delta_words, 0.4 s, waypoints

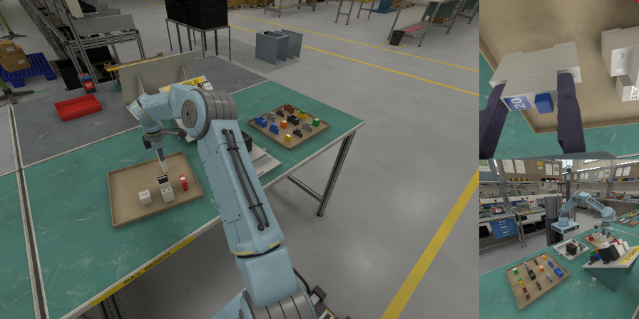R -287 553 649, 0 100 0, 45 0 -89, 44. Base. Camera 653, 0 66 75, 100 0 0

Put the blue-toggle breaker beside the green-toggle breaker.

R right 146 up 44 away 48 ccw 8 close 8 B500500500
